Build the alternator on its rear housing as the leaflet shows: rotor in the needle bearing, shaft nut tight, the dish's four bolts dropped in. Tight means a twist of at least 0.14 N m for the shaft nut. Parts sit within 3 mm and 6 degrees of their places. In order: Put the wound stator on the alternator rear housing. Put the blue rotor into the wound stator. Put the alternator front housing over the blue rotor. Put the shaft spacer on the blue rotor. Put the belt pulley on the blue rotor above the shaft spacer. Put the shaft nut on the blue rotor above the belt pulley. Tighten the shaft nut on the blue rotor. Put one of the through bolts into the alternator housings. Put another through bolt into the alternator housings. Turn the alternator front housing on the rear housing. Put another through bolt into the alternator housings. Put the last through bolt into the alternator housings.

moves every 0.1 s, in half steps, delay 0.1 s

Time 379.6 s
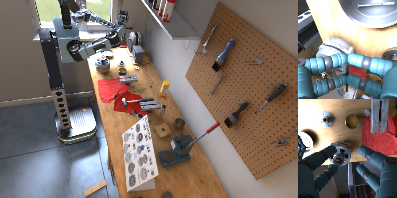C546 R483725630500600500523500403034t519475631i519525631m481524631r481475631e472684554 L451785678480579443585543530000t519507608i519493608m481494608r481506608e388719702

L500490477491464531500e512500494
L499490479491464531500
L499490479493464532500
L499490479493466532500
L500492477491466534500
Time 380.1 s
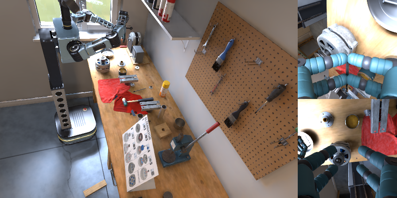C546 R483725630500600500523500403034t519475631i519525631m481524631r481475631e472684555 L451783674480571433563562547000t519507608i519493608m481494608r481506608e390720701

L500492477491466534500
L500492477491468534500
L499492479491468534500
L499494479491468534500
L499494479492468537500
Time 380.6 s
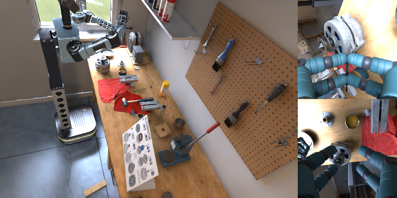C546 R483725630500600500523500403034t519475631i519525631m481524631r481475631e472684555 L451782670480562424534577554000t519507608i519493608m481494608r481506608e391721701

L500494477492470537500
L500494477491472538500
L500494477491472538500
L500496480491474534500
L498496486494482524500
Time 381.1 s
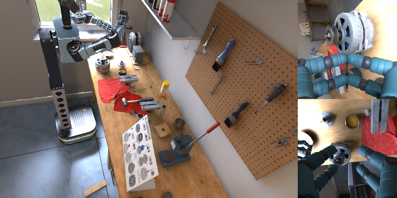C546 R483725630500600500523500403034t519475631i519525631m481524631r481475631e472684555 L452781666482552416500585553000t519507608i519493608m481494608r481506608e391723700

hold
Lt500492494i500514487m500512489r500487489
Lt500493495i500512489m500510491r500490491
hold
hold
hold
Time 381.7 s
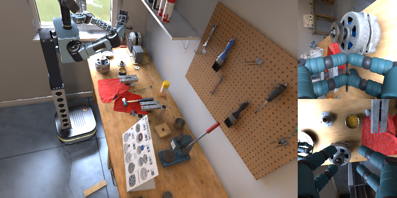C546 R483725630500600500523500403034t519475631i519525631m481524631r481475631e472684555 L452780665484548414487586550000t519507608i519493608m481494608r481506608e391723700

hold
L498500496
hold
hold
L498498496
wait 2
L497496490496492512500
L499496484493484525500
L499498479491476534500
L500498477491474538500m500511490r500489490
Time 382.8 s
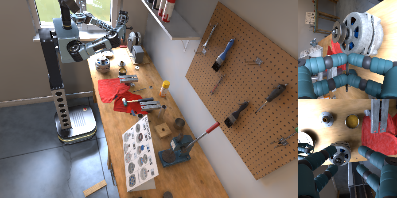C546 R483725630500600500523500403034t519475631i519525631m481524631r481475631e472684555 L452780663485545412478585547000t519507608i519493608m481494608r481506608e390724700

L500498477489474540500t500492494i500514487m500512489r500487489
L499498479488476541500t500491493i500515485m500514487r500486487
L500498477488478541500t500490493i500516484m500514486r500485486
L500498477488478541500
L500498477488478541500
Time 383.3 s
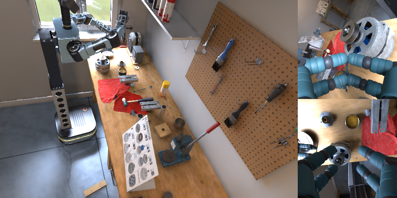C546 R483725630500600500523500403034t519475631i519525631m481524631r481475631e472684555 L452780659489534407447577535000t519507608i519493608m481494608r481506608e390726700

L498498476488478541500
L497500478488480541500
L497500478487480543500
L500502477485482542500e505508494
L500502477485482542500
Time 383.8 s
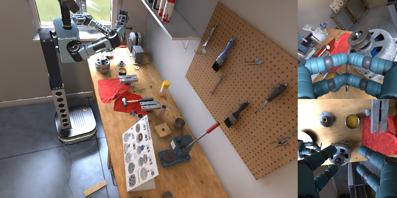C546 R483725630500600500523500403034t519475631i519525631m481524631r481475631e472684555 L452780655495523403422560519000t519507608i519493608m481494608r481506608e389728700

L500502477485484542500
L498504476487484543500
L498504476484484543500
L498506476484484543500
L497506478484486543500
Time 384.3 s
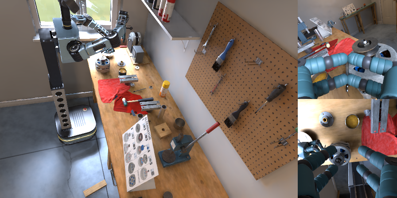C546 R483725630500600500523500403034t519475631i519525631m481524631r481475631e472684555 L453780651501512401406534504000t519507608i519493608m481494608r481506608e389730699

L498508476484486543500
L500508477484488543500
L500508477484488541500
L499506484488492529500
L499502489493494515500
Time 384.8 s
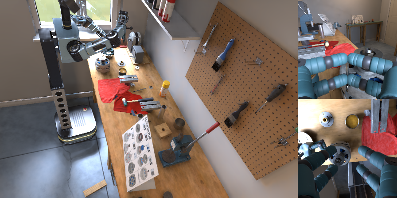C546 R483725630500600500523500403034t519475631i519525631m481524631r481475631e472684555 L453782646507502400400504493000t519507608i519493608m481494608r481506608e389733698

Lt500493495i500513488m500511490r500488490
Lt500494496i500512489m500510491r500490491
hold
hold
L498506496510500500500
L496514492520500500500
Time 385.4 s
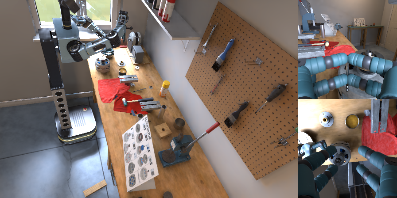C546 R483725630500600500523500403034t519475631i519525631m481524631r481475631e472684555 L453782646509500400400500491000t519507609i519493608m481494608r481506608e388733698

L496520489527500501500
L497522488528500499500
L497520490523500500500t500493495i500513488m500512490r500488490
L498516493t500491494i500515486m500513488r500487488
Lt500494496i500512489m500510491r500490491
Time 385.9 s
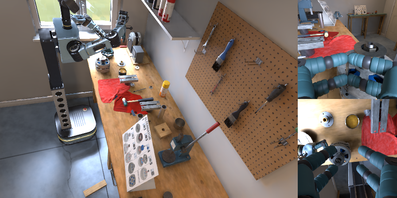C546 R483725630500600500523500403034t519475631i519525631m481524631r481475631e472684555 L453786644509515402400501491000t519507609i519493608m481494608r481506608e387730700

hold
hold
L500504497t500492494i500514486m500512488r500487488
L500506497t500491493i500516485m500514487r500486487
L500508497i500516484m500514486r500485486
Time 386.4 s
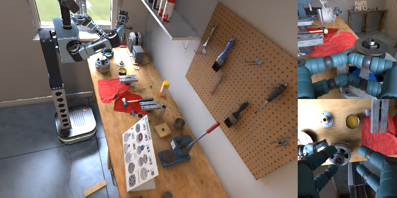C546 R483725629500600500523500403034t519475631i519525631m481524631r481475631e472684555 L453788644509518402400501491000t519507609i519493608m481494608r481506608e387730700

L500510497
hold
L500512497
Lt500490490i500516485
hold
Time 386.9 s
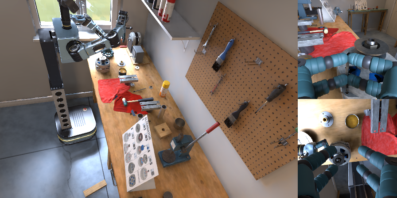C546 R483725629500600500523500403034t519475631i519525631m481524631r481475631e472684555 L453788644509519402400501491000t519507609i519493608m481494608r481506608e388730700

hold
L497508500
L499504502
hold
L498504499
hold
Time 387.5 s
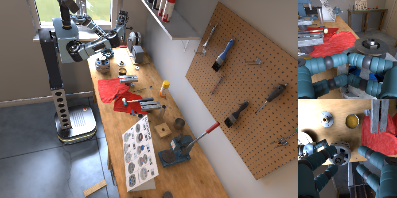C546 R483725629500600500523500403034t519475631i519525631m481524631r481475631e472684555 L453788644509519402400501491000t519507608i519493608m481494608r481506608e388730700

L498504496
L499504494
L499504494497502500500
L497504498490502500500
L499504502483500499500
L498504506478500498500
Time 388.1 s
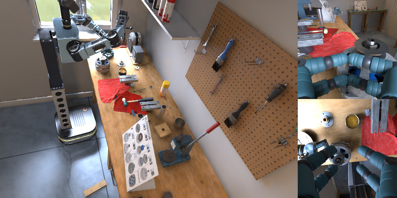C546 R483725630500600500523500403034t519475631i519525631m481524631r481475631e472684555 L453788644509517402400501491000t519507608i519493608m481494608r481506608e388730700

L497506508477500497500
L497506508480500497500
L498508506481500498500
L498510503
L499512502
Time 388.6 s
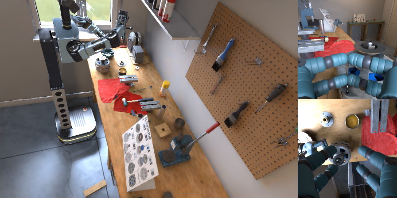C546 R483725629500600500523500403034t519475631i519525631m481524631r481475631e472684555 L453787646509503400400501491000t519507608i519493608m481494608r481506608e390736697

hold
hold
hold
hold
L498504499
L497496498
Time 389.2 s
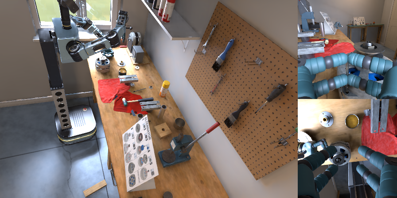C546 R483725629500600500523500403034t519475631i519525631m481524631r481475631e472684555 L453787646509501400400501491000t519507608i519493608m481494608r481506608e390737696

L497488498
L497480498
L497472498t500491492i500514487m500513488r500487488
L497472498t500493494i500511490m500510491r500490491
hold
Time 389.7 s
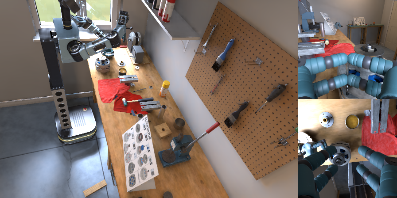C546 R483725630500600500523500403034t519475631i519525631m481524631r481475631e472684555 L453785647509501400400501491000t519507608i519493608m481494608r481506608e389735698

L498490496
L500496497
hold
hold
hold
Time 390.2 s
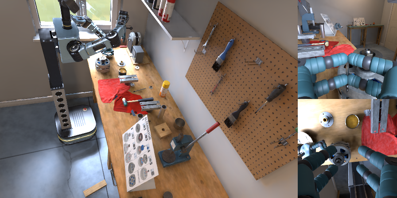C546 R483725630500600500523500403034t519475631i519525631m481524631r481475631e472684555 L453783646509500400400501491000t519507608i519493608m481494608r481506608e388734698

L497498498500508500500
L497498498500516500500
L497498498500524500500
L498498496500526500500
L498498496502526501500
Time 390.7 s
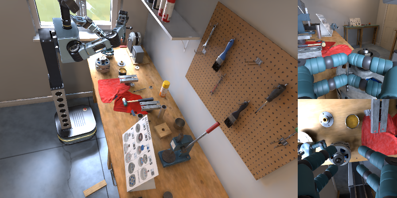C546 R483725630500600500523500403034t519475631i519525631m481524631r481475631e472684555 L452783647502500400400501498000t519507608i519493608m481494608r481506608e391734697

L498498496500524503500
L496498495500518503500
hold
L498498496500504500500
hold
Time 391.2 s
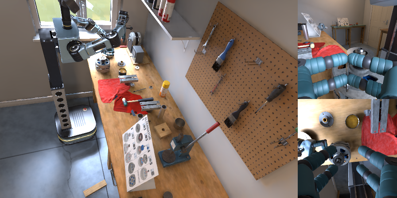C546 R483725629500600500523500403034t519475631i519525631m481524631r481475631e472684555 L452782646487500401401500513000t519507608i519493608m481494608r481506608e398736692

hold
L497498498i500511491
L496502495506500499500
L497506490515500497500
L497510488524500496500
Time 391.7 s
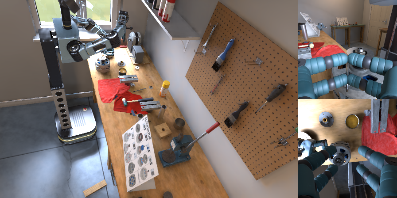C546 R483725630500600500523500403034t519475631i519525631m481524631r481475631e472684555 L452783646487501401401500513000t519507608i519493608m481494608r481506608e398736692

L498512486528500494500e498466516
L499512489525500494500t500492494i500512490m500511491r500489491
L499512492t500491492i500514488m500512489r500487489
L499510494t500492493i500513489m500512490r500488490
Lt500493494i500511491m500510491r500490491
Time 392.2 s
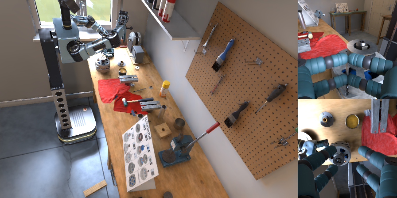C546 R483725629500600500523500403034t519475631i519525631m481524631r481475631e472684555 L452786644487517402401501513000t519507608i519493608m481494608r481506608e397730695

hold
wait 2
L497502498
L497504498
L498506496
L500504497
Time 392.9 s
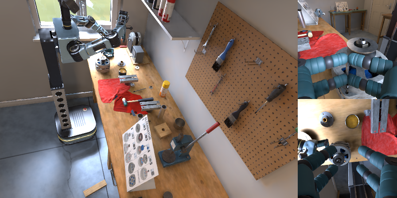C546 R483725630500600500523500403034t519475631i519525631m481524631r481475631e472684555 L452787644487517402401501513000t519507608i519493608m481494608r481506608e397731695

L500504497
hold
L497502498
Lt500492493i500513489m500512490r500488490
Lt500490492i500514488m500513488r500487488
Lt500489491i500516486m500514486r500485486
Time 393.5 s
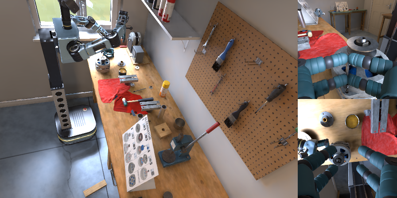C546 R483725629500600500523500403034t519475631i519525631m481524631r481475631e472684555 L452788644487517402401501513000t519507608i519493608m481494608r481506608e398731694

hold
hold
L498500499
L500500500
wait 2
L498500496
Lt500492493i500512490m500511490r500488490
L498500493t500493494i500511491m500510491r500490491
L498500493
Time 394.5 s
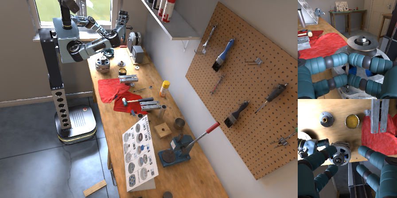C546 R483725630500600500523500403034t519475631i519525631m481524631r481475631e472684555 L452788644487517402401501513000t519507608i519493608m481494608r481506608e398732694

hold
L498498493
L498498496492500501500t500492493i500513489m500512490r500488490
L497498500485500503500t500490492i500514487m500513488r500487488
L499498504480500503500t500489491i500516486m500514487r500485487
L499500507478500503500
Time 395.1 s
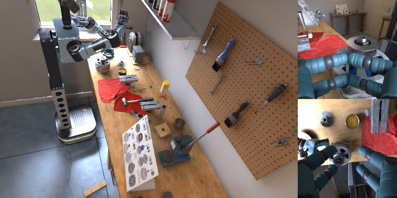C546 R483725630500600500523500403034t519475631i519525631m481524631r481475631e472684555 L452788645487513402401501513000t519507608i519493608m481494608r481506608e398733693

L499500507480500503500
L498502506482500504500
L498502503
L497504500t500491492i500514487m500513488r500487488
L498502499497500500500t500493494i500511491m500510491r500490491
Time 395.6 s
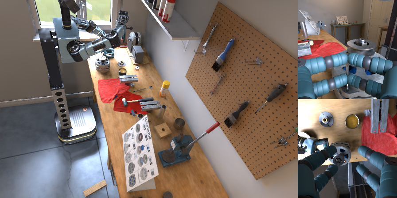C546 R483725629500600500523500403034t519475631i519525631m481524631r481475631e472684555 L452788646486501401401501514000t519507608i519493608m481494608r481506608e401739689

hold
hold
hold
L497504498
L497510498
L497516498
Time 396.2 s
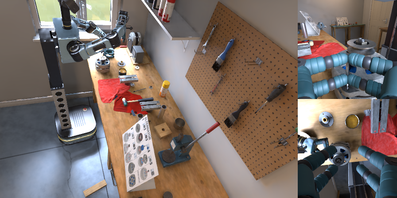C546 R483725629500600500523500403034t519475631i519525631m481524631r481475631e472684555 L452789647487500401401501513000t519507608i519493608m481494608r481506608e401740687

L498516496
L500514497
L500508497
L497506498
L497506498
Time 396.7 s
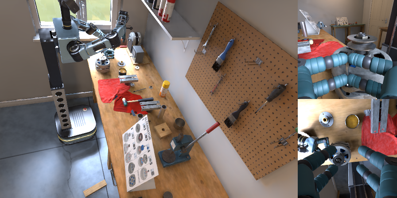C546 R483725629500600500523500403034t519475631i519525631m481524631r481475631e472684555 L452792647486500401401501513000t519507608i519493608m481494608r481506608e403743684

L497506498
hold
Lt500492493i500512490m500511490r500489490
Lt500491493i500514489m500512489r500487489
Lt500490491i500515487m500514487r500486487
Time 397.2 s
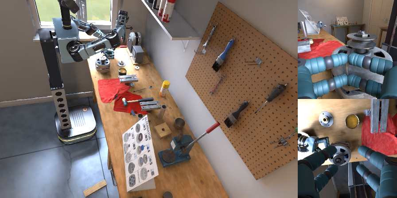C546 R483725629500600500523500403034t519475631i519525631m481524631r481475631e472684555 L452793647487500401401501513000t519507608i519493608m481494608r481506608e403744683

Li500516486r500485486
hold
hold
L497502498
L496502499
L493502499
hold
L493502499
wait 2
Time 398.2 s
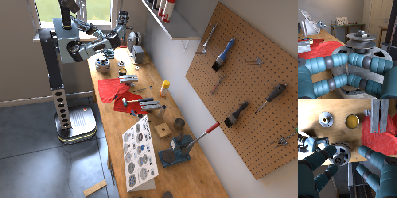C546 R483725629500600500523500403034t519475631i519525631m481524631r481475631e472684555 L452793647487500401401501513000t519507608i519493608m481494608r481506608e403743684

L497502498
L500502497
L501502496
L502502494
L502502494
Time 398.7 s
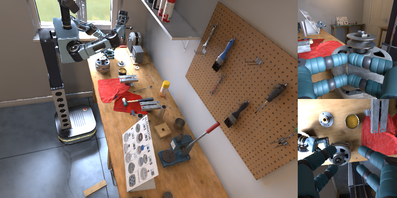C546 R483725629500600500523500403034t519475631i519525631m481524631r481475631e472684555 L452793647487500401401501513000t519507608i519493608m481494608r481506608e403744683

L503502492
L503502492
L501502496
hold
L497502498
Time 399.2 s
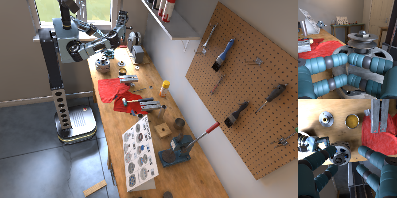C546 R483725629500600500523500403034t519475631i519525631m481524631r481475631e472684555 L453793647487500401401500513000t519507608i519493608m481494608r481506608e404744683

L496502499
hold
L496502499
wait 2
L496502502
L495502504
hold
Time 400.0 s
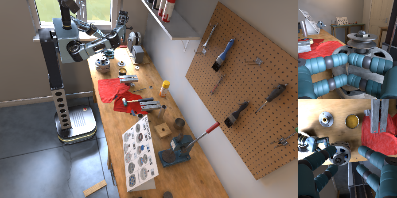C546 R483725629500600500523500403034t519475631i519525631m481524631r481475631e472684555 L452793647486500401401501514000t519507608i519493608m481494608r481506608e403744683

L494502505m500515485
hold
hold
hold
L498502499
L500502497
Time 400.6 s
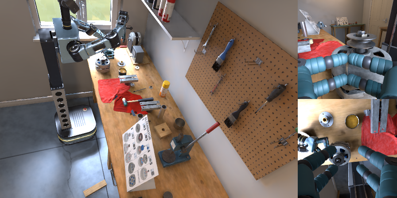C546 R483725629500600500523500403034t519475631i519525631m481524631r481475631e472684555 L452793647486500401401501514000t519507608i519493608m481494608r481506608e403744683

L501502496
L501502496
L504502495
L505502494
hold
hold
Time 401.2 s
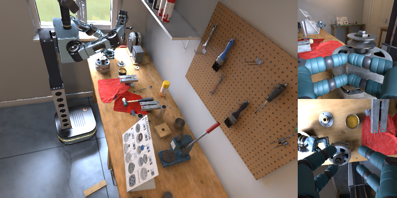C546 R483725629500600500523500403034t519475631i519525631m481524631r481475631e472684555 L452793647486500401401500514000t519507608i519493608m481494608r481506608e404744682

L500502497
hold
L497502498
hold
hold
hold
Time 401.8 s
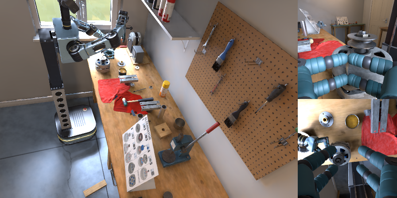C546 R483725629500600500523500403034t519475631i519525631m481524631r481475631e472684555 L452793647487500401401500513000t519507608i519493608m481495608r481506608e404744683

Lt500492494i500512491m500511490r500488489
Lt500497498i500504497m500504497r500495497
Lt500501500i500499500m500499500r500501500
Lt500503500i500497500m500497500r500503500
L497502498t500505500i500495500m500494500r500506500
Lt500508500i500492500m500490500r500509500
Lm500492500
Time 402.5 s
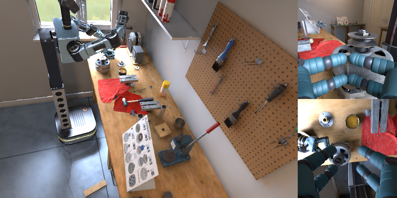C546 R483725630500600500523500403034t519475631i519525631m481524631r481475631e472684555 L453793647487500401401500513003t519510608i519491609m481492608r481508608e404744682

Lm500494500
Lm500497501r500502501
Lm500499501
hold
hold
